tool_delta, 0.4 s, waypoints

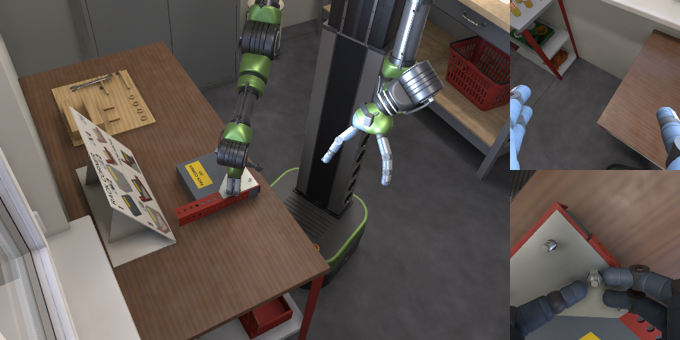R -11 1166 974, 0 100 0, -12 0 -99, 14, tips 0 -16 129, 12 16 131, -12 14 130. L 271 817 752, -27 77 -59, -85 11 52, 126, tips 0 75 145, 12 -74 147, -12 -74 147. Base. Camera 1229, 3 74 67, 100 -4 0

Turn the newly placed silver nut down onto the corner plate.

R501504500499500429501t500499500i500500500m500501500 L500500500
